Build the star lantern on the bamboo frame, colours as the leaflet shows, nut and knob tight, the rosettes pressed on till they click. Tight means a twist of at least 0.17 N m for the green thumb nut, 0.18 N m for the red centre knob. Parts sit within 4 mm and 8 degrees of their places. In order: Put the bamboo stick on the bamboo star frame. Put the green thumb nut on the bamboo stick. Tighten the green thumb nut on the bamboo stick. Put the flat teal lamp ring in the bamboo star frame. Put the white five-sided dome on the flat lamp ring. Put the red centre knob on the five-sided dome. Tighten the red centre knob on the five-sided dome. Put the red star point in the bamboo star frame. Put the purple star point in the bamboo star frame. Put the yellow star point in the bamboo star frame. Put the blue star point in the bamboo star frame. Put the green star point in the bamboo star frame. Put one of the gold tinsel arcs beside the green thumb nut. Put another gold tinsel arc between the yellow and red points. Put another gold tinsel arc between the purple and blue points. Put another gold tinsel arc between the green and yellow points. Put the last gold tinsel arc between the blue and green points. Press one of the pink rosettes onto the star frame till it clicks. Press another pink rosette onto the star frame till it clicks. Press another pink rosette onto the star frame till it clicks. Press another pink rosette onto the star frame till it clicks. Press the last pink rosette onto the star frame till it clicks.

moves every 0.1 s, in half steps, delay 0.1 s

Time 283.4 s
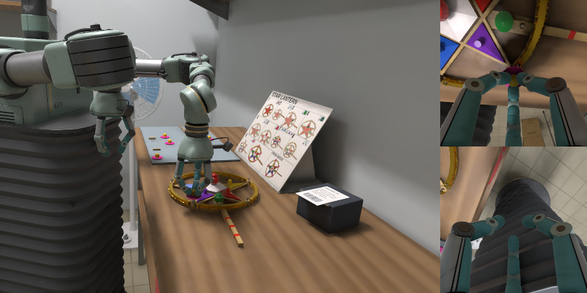C516 R431565459500600500404500471031t500476647i520512646m479512646e450504392 L487588452500600500579500439010t500513646i511494646m489494646e479514520

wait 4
L498496504
hold
Lm514509491
hold
hold
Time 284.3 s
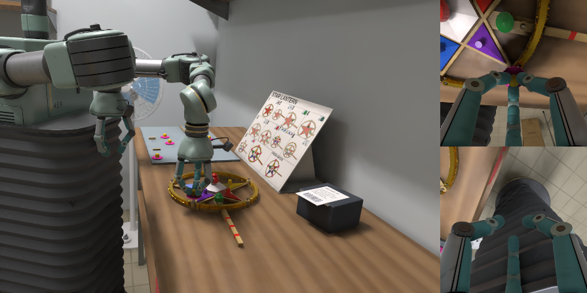C516 R431565459500600500404500471031t500476647i520512646m479512646e450504392 L487588452500600500579500439010t500513646i511494646m489494646e479514521

L497500501
L496504503
L496506503
L496508503
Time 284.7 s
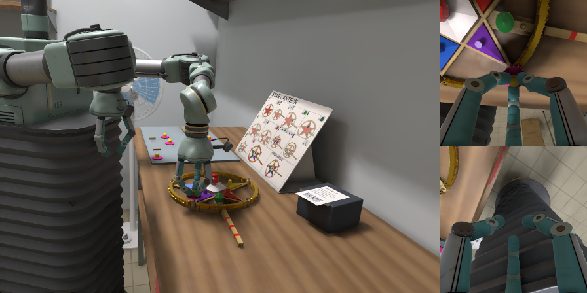C516 R431565459500600500404500471031t500476647i520512646m479512646e450504392 L487588452500600500579500439010t500513646i511494646m489494646e479514521

L497508501
L497508501
L497508501
L499510502
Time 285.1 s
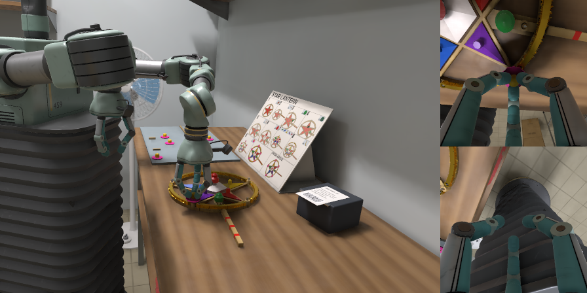C516 R431565459500600500404500471031t500476647i520512646m479512646e450504392 L487590452500600500579500439010t500513646i511494646m489494646e479516521

L499510502
L499510502
L497510501
L497512501
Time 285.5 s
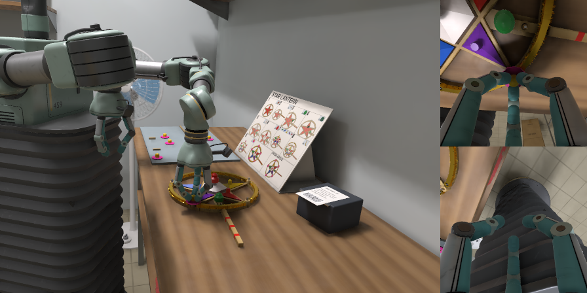C516 R431565459500600500404500471031t500476647i520512646m479512646e450504392 L487592452500600500579500439010t500513645i511494646m489494646e479517520

L497514501
L497518501
L499522502
L498526504
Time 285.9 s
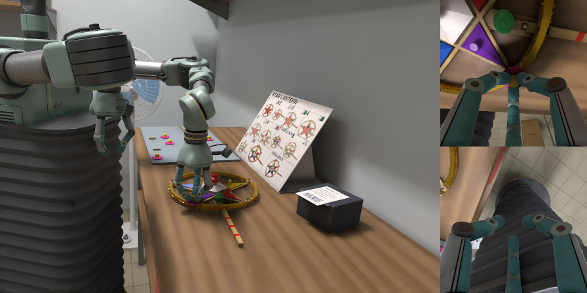C516 R431565459500600500404500471031t500476647i520512646m479512646e450504392 L487592452500600500579500439009t500513645i511493645m489494645e479517520

hold
L499498502
hold
hold
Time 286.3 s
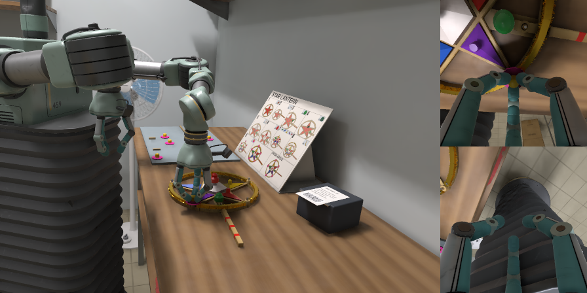C516 R431565459500600500404500471031t500476647i520512646m479512646e449504392 L487592452500600500579500439010t500513645i511493645m489493645e479518520

hold
L497500501
hold
L497498501
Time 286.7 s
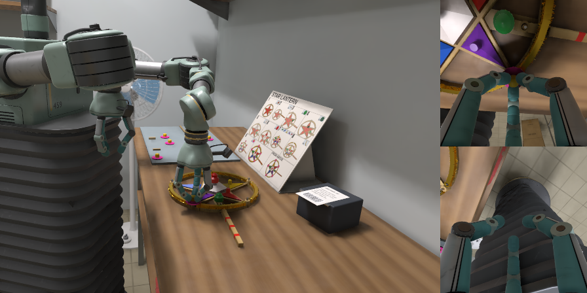C516 R431565459500600500404500471031t500476647i520512646m479512646e449504392 L487592452500600500579500439010t500513645i511493646m489493645e479517520

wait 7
Lt500493497i489506494m511506494
L497500501500502500500t500498499i497502498m503502498
Lt500501500i501500500m499500500
L497496501500500500500t500502500i502499500m498499500
L498486504t500503500i503498500m497498500
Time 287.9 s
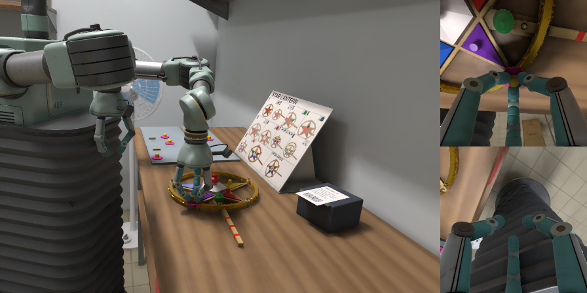C516 R431565459500600500404500471031t500476647i520512646m479512646e450504392 L487592452500600500579500438013t500514646i513493646m488493646e479517520

L497472505t500504500i503498500m496498500
L494452521
L490440542t500503500i503498500m497498500
L485442580500498500500t500502501i503499501m498499501
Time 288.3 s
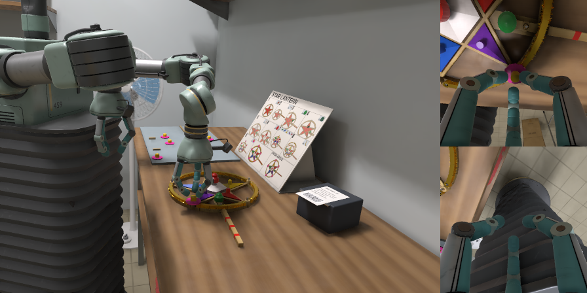C516 R431565459500600500404500471031t500476647i520512646m479512646e450504392 L487587454500600500579500439021t500518646i516491646m484491646e479515521

L477456612500498500500t500502501m498499501
L473474634t500502501
L471486642500498500500i501499500
L470494644
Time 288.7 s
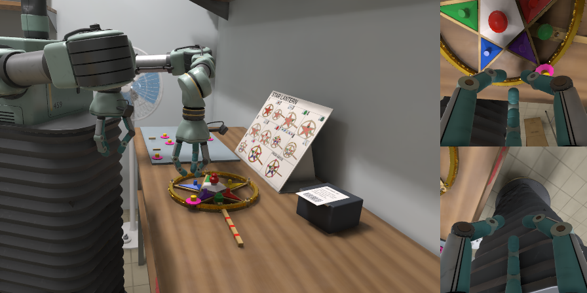C516 R431565459500600500404500471031t500476647i520512646m479512646e450504392 L484580472501600500580500440025t500521647i518490647m482490646e480508538

L469496641
L468496640
L466498639502498501500
L465498641
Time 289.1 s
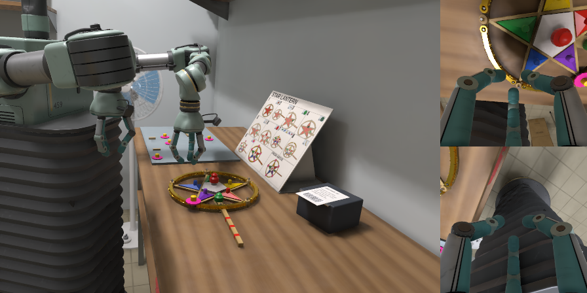C516 R431565459500600500404500471031t500476647i520512646m479512646e449504392 L479580496501600500580499440026t500521647i519489646m482490646e477507562

L463498640
L463498640
L462498638500498500500
L462498638
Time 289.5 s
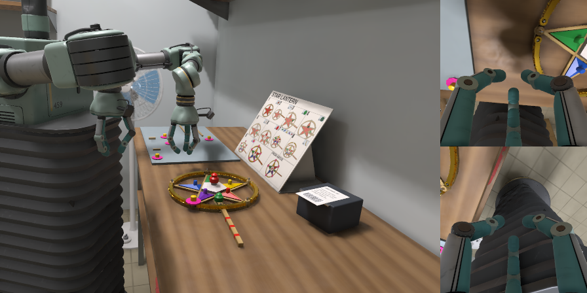C516 R431565459500600500404500471031t500476647i520512646m479512646e449504392 L473580520500600500581500441026t500521647i519489646m482490646e467507586

L460496637
L458498638502498501500
L459498636
L459498636
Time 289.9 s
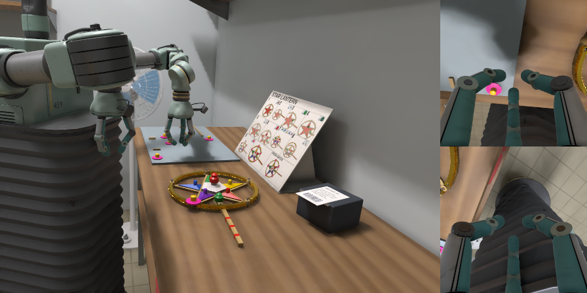C516 R431565459500600500404500471031t500476647i520512646m479512646e449504392 L467580544501600499582499442026t500521647i519489646m482490646e448509608

L459496636
L456496637502498501500
L452498635
L452500635
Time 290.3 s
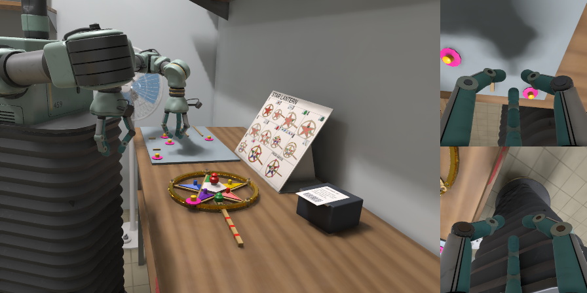C516 R431565459500600500404500471031t500476647i520512646m479512646e449504392 L460580567500600499582499443026t500521647i519489646m482490646e422516623

L454502631e360560524
L459510618
L465520597503498499500
L477530564
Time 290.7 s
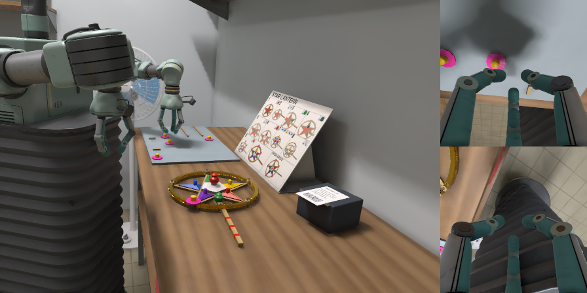C516 R431565459500600500404500471031t500476647i520512646m479512646e449504392 L453581589500600499582499443026t500521647i519489646m482490646e397526629

L487532536
L495522515
hold
L498500499500500500500
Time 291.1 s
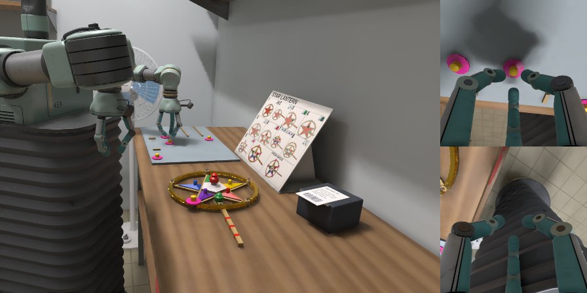C516 R431565459500600500404500471031t500476647i520512646m479512646e449504392 L450587596500600500583500444026t500521647i519489646m482490646e388529629

hold
hold
L498512499t500499500
L498528499t500496498i496503498m504503498
L498538499t500499500i498501500m501501500
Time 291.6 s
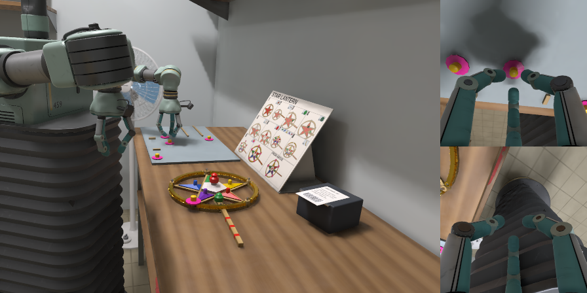C516 R431565459500600500404500471031t500476647i520512646m479512646e449504392 L451588596500600500583500444026t500521647i519489646m482490646e388529629

L498536499t500497499i497502499m503502499
L496524498t500495498i494504497m506503497
Lt500501501i501500501m499499501e500506500
hold
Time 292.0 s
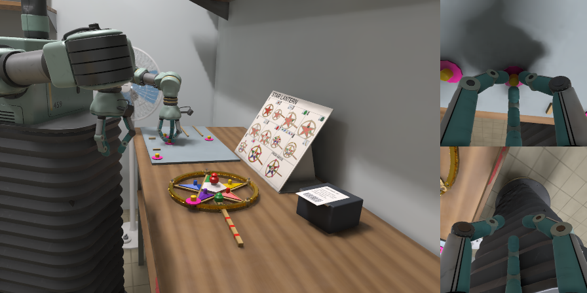C516 R431565459500600500404500471031t500476647i520512646m479512646e449504392 L450594596500600500583500444015t500516645i514492644m487493644e389529629

hold
L498496499
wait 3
L499496497
hold
hold
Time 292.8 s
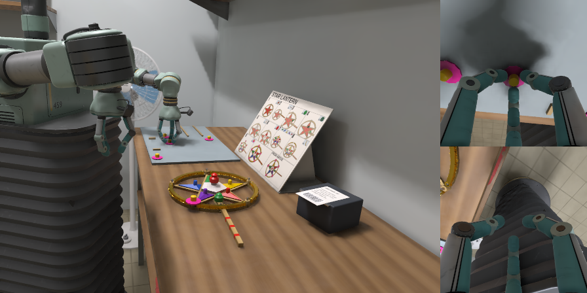C516 R431565459500600500404500471031t500476647i520512646m479512646e449504392 L450594596500600500583500444023t500520647i517491647m483490647e388530629

hold
Lt500495500i496502500m504502500
Lt500494500i495502500
Lt500494500i495502500m505503500
Lt500497499i497502499m503502499
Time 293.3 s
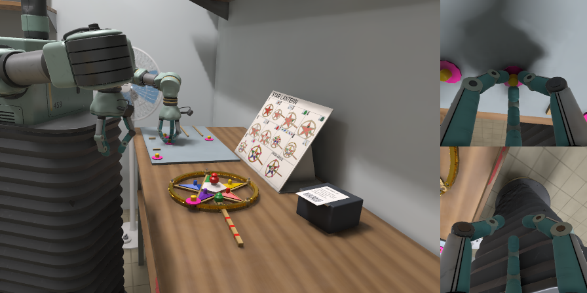C516 R431565459500600500404500471031t500476647i520512646m479512646e449504392 L451594596500600500583500444015t500515647i514492647m486492647e389530629

Lt500493497i491505496m508505496
Lt500492496i489507494m510506494
Li491506494m509505495
L498494499i492505495m508504496
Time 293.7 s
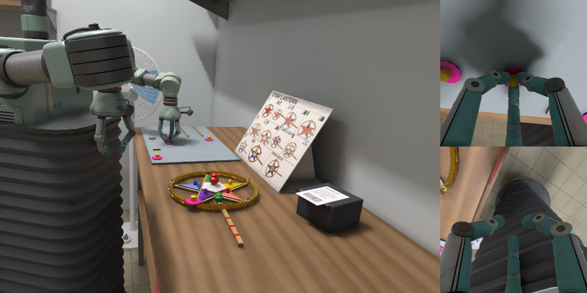C516 R431565459500600500404500471031t500476647i520512646m479512646e449504392 L451594596500600500583500444011t500513646i512493646m488494646e389530629

L498492499t500494497
L499482497t500493497
L498470495t500493496i490506495m509505495
L506448487500498500500t500492496
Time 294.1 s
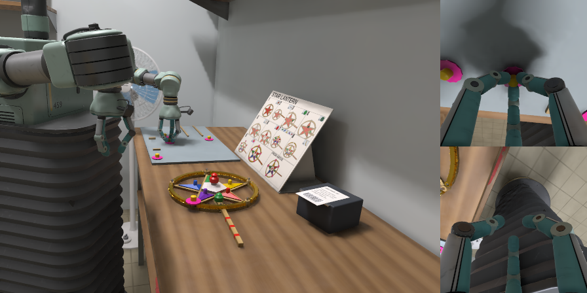C516 R431565459500600500404500471031t500476647i520512646m479512646e449504392 L451593596500600500583500444011t500513646i512493646m488493646e389530629

L514434476500496500500i490506494m510505495
L536428451500490500500t500491496i488507493m511506494
L556434425500486500500
L573452404500482500500t500491495i488508493m512507493
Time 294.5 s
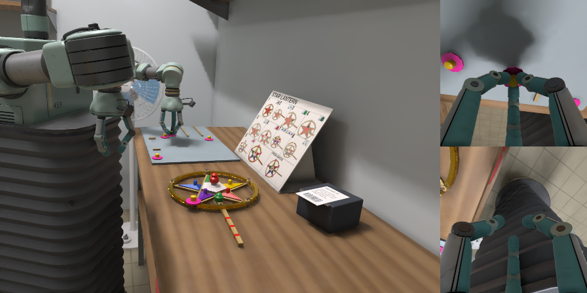C516 R431565459500600500404500471031t500476647i520512646m479512646e449504392 L454583591500600500585500447010t500513646i512493646m489493646e393527629

L582470396500480500500
L583486392500478500500
L582492391500478500500t500490495i487508492m513507493e649436445
L582496391500476500500t500489494i485509491m514508492
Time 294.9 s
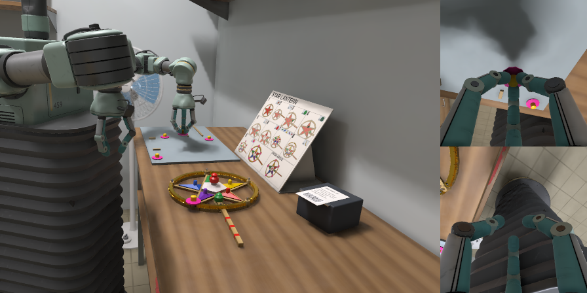C516 R431565459500600500404500471031t500476647i520512646m479512646e449504392 L468578573500600500590500457010t500513646i512493646m489494646e417518625

L582496391498478499500t500488494
L583496392498478499500
L582496389498478499500
L584496390499478497500
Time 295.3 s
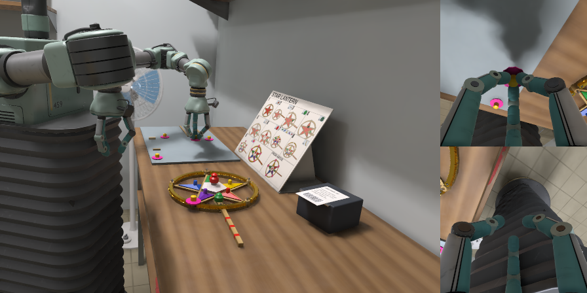C516 R431565459500600500404500471031t500476647i520512646m479512646e449504392 L483578555499600500595501469010t500512646i512493646m489494646e440509614

L582498389499478497500
L583498392499478497500
L582496391498478499500
L582496391500478500500
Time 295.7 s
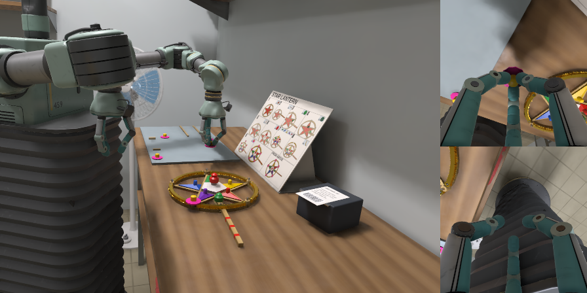C516 R431565459500600500404500471031t500476647i520512646m479512646e449504392 L497578537500600500598500482010t500512646i512493646m489494646e458507597

L582496391501478498500e574498380
L583496392501478498500e568502373
L583498392499478497500e557502374
L583502392498478499500e551512367
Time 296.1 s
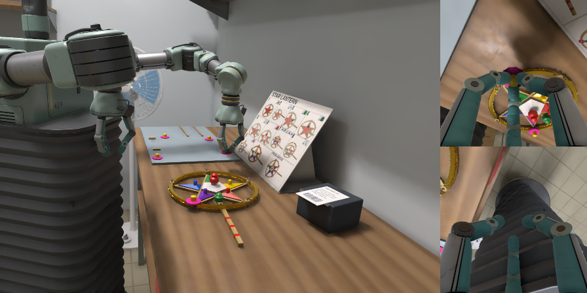C516 R431565459500600500404500471031t500476647i520512646m479512646e450504392 L512578518499600501600501495010t500512646i512493646m489494646e471507578

L580508395499478497500e543520365
L567522411501482498500
L550536431501486498500
L530544459
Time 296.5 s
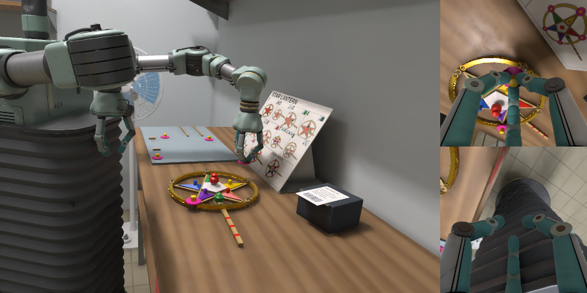C516 R431565459500600500404500471031t500476647i520512646m479512646e450504392 L525580501499600500600501507010t500512646i512493646m489494646e478509556

L515542479499496497500
L504526493499498497500
hold
hold
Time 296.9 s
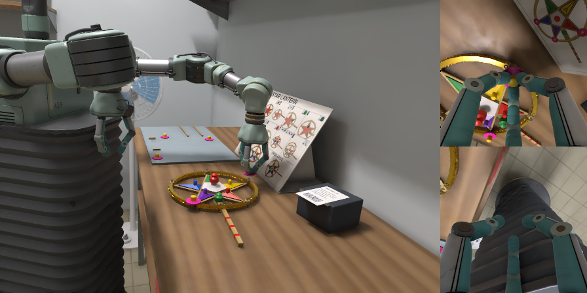C516 R431565459500600500404500471031t500476647i520512646m479512646e450504392 L528587497500600500600500510010t500512646i512493646m489494646e480514548

L497498501
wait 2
L497502501
L497506501i484509490
L497508501
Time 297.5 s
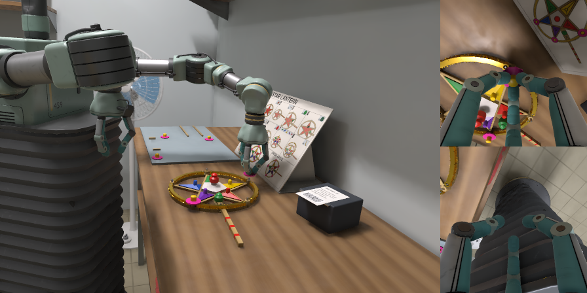C516 R431565459500600500404500471031t500476647i520512646m479512646e450504392 L528587497500600500600500510010t500512646i512493646m489494646e480515548

L498510499
L496508498
L496510498
L496508500
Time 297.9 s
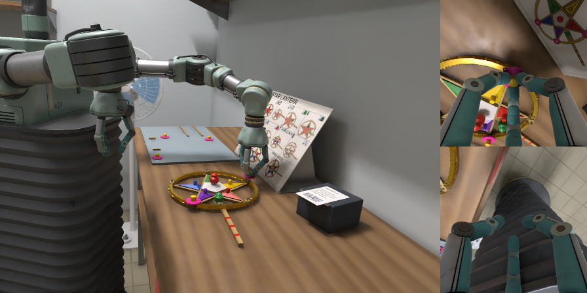C516 R431565459500600500404500471031t500476647i520512646m479512646e450504392 L528590497500600500600500510010t500512646i512493646m489494646e480516548

L497510501
L497510501
L497510501
L498510499
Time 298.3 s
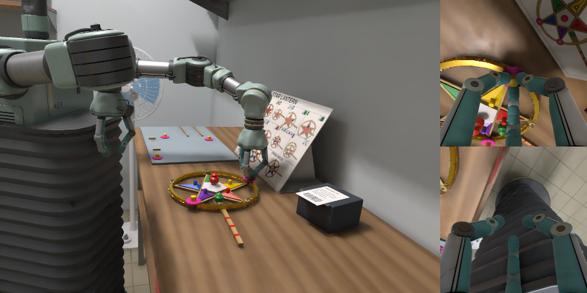C516 R431565459500600500404500471031t500476647i520512646m479512646e450504392 L528591497500600500600500510010t500512646i512493646m489494646e480517548

L497512501
L497516501
L497520501
L497522501
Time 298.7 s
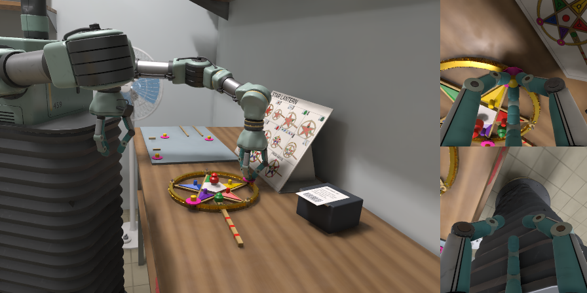C516 R431564459500600500404500471031t500476647i520512646m479512646e450504392 L528592497501600500600499510010t500512646i511493646m489494646e480518547

L497526501
Li485509491m514509491
L500500500500500500500
L497498501
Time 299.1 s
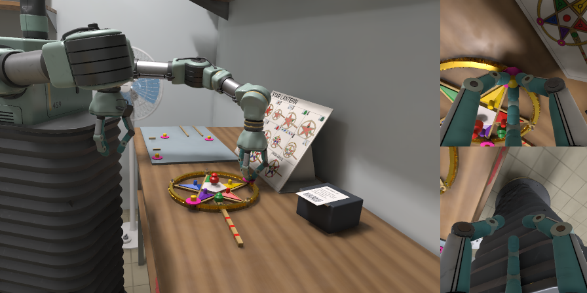C516 R431564459500600500404500471031t500476647i520512646m479512646e449504392 L528592497501600500599499510009t500512645i512493645m489493645e480519547

hold
L497500501
L497500501500500500500
hold
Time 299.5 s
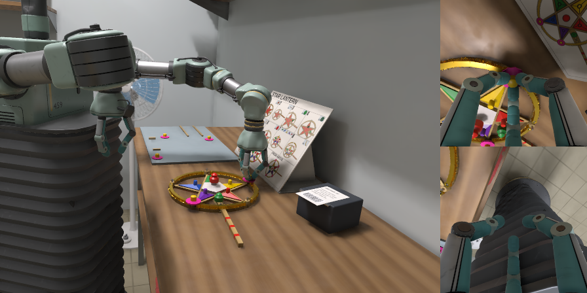C516 R431565459500600500404500471031t500476647i520512646m479512646e449504392 L528592497501600500599499510010t500512645i512493645m489493645e480518548

L497496501
hold
hold
hold
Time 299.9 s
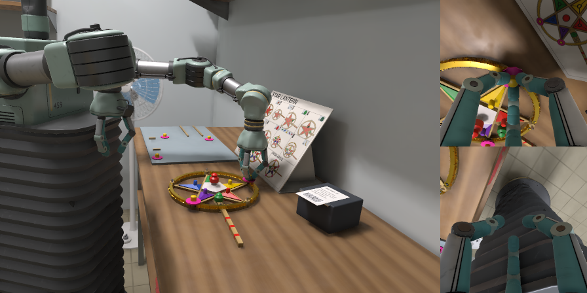C516 R431565459500600500404500471031t500476647i520512646m479512646e449504392 L528592497500600500600500510010t500512645i512493645m489493645e480518548

L497498501t500490495i487508493m512507493
L497500501500502500500t500496498i494503497m505503497
Lt500501500i501500500m499500500
L497496501500500500500t500502500i502499500m499499500
L496486500t500503500i503499500m498499500
L495472502t500504500i503498500m497498500
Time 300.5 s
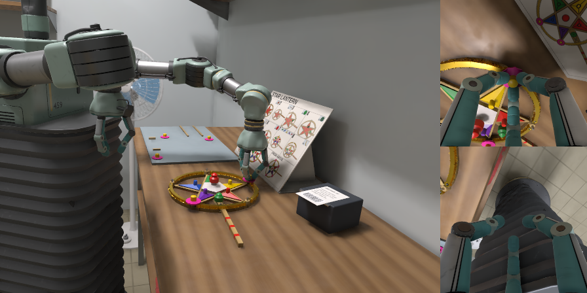C516 R431565459500600500404500471031t500476647i520512646m479512646e450504392 L528592497500600500600500509013t500514646i513492646m487492646e480518548

L487454513t500506500i504498500m495498500
L477442529
L457442559500498500500t500503501i502499501m497498501
L438454583
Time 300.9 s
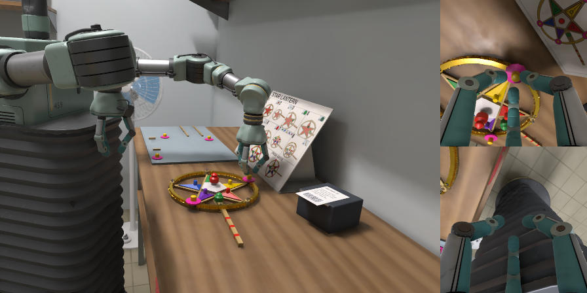C516 R431565459500600500404500471031t500476647i520512646m479512646e450504392 L527586499501600500600499510023t500520646i517490646m483491646e480514551

L426470604t500501501i501500501
L420484610
L419492612501498503500
L418496609
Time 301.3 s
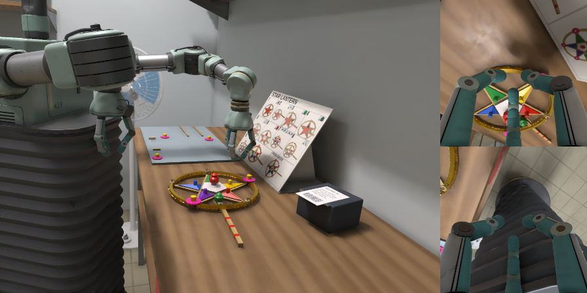C516 R431565459500600500404500471031t500476647i520512646m479512646e450504392 L516580515501600500599499511026t500521647i518489647m482489647e474509571

L418498609
L418498609500498500500
L418498609
L418498609
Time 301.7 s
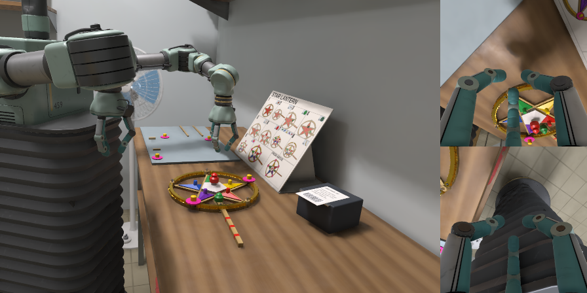C516 R431565459500600500404500471031t500476647i520512646m479512646e449504392 L503580533500600500599500512026t500521647i518489647m482489647e463508591

L418496609502498501500
L419496607
L419496607502498501500
L419498607
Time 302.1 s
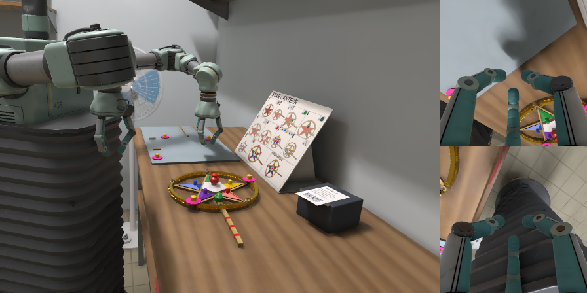C516 R431565459500600500404500471031t500476647i520512646m479512646e449504392 L489580552501600500599499513026t500521647i518489647m482489647e447510608

L418498609499498502500
L418498609
L418498609502498501500
L419498607502498501500
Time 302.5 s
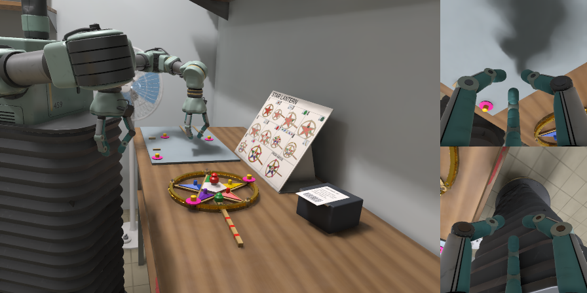C516 R431565459500600500404500471031t500476647i520512646m479512646e449504392 L476580571500600499599500514026t500521647i518489647m482489647e426515622

L421496608
L420496610e369550524
L420496610502498501500e372550514
L418498609e377544505
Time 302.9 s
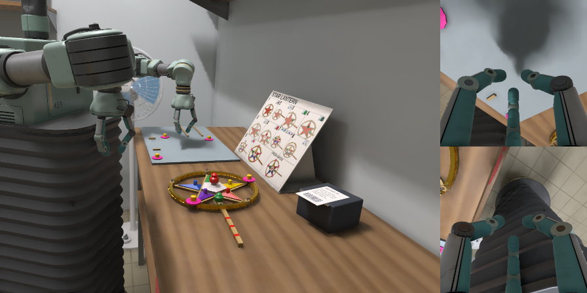C516 R431565459500600500404500471031t500476647i520512646m479512646e449504392 L463580590500600500599500515026t500521647i518489647m482489647e403523628

L419500607502496501500e379528500
L420504605e394516494
L430512595
L444520577
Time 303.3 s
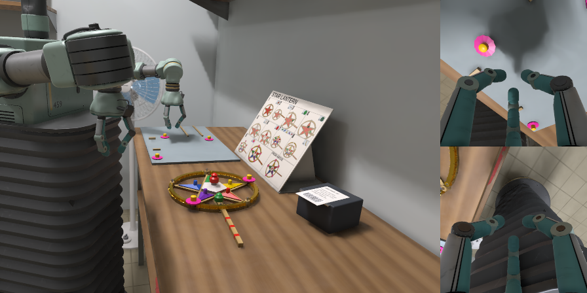C516 R431565459500600500404500471031t500476647i520512646m479512646e449505392 L449581609500600500599500517026t500521647i518489647m482489647e382529629

L461528550
L477530529
L490522511
hold
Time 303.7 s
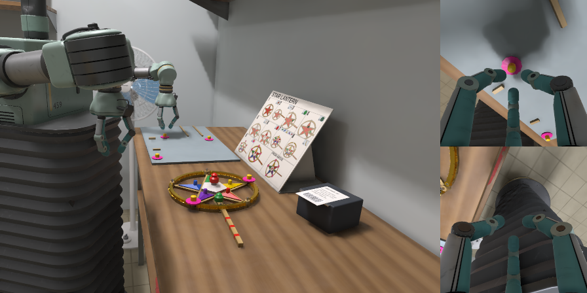C516 R431565459500600500404500471031t500476647i520512646m479512646e449504391 L442585619500600500599500517026t500521647i518489647m482489647e372530627

L498500499
hold
hold
L496512498t500499500i499501500m501501500
L498526499
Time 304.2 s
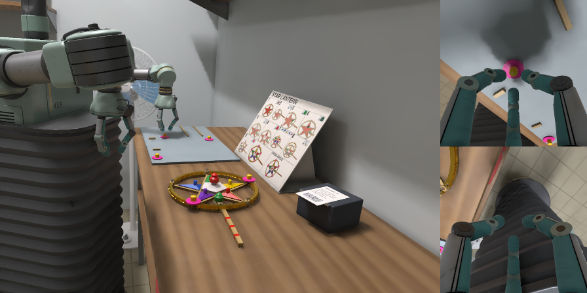C516 R431565459500600500404500471031t500476647i520512646m479512646e449504391 L442587620500600500599500517026t500521647i518490647m482489647e371531627

L498538499e499522497
L498534499e504520497
L498524499
hold
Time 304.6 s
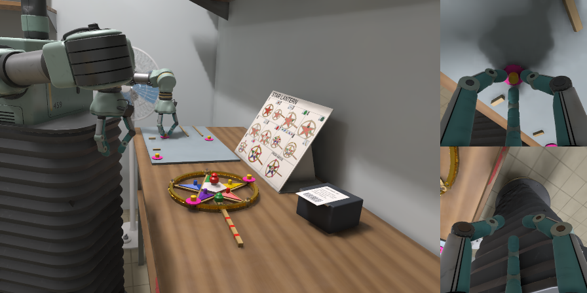C516 R431565459500600500404500471031t500476647i520512646m479512646e449504392 L442593620500600500599500517024t500520647i517490647m483490646e371533627

hold
hold
Lt500495500i496502500m503502500
Lt500494500i495502500m504502500
Lt500494500i495502500m504502500
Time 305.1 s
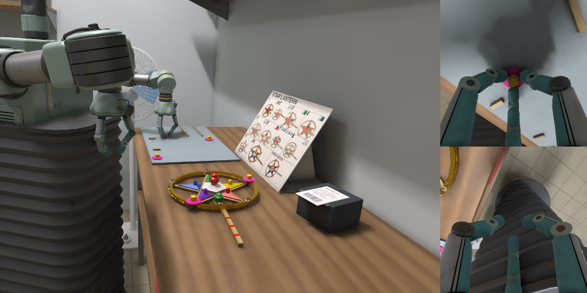C516 R431565459500600500404500471031t500476647i520512646m479512646e449504392 L442594620500600500599500517020t500518647i516491647m484491647e371534627

Lt500496500i496502500m504503500
L496496498t500496498i495503498m505503498
Lt500492496i489506494m510506495
Lt500489494i487508491m513507492
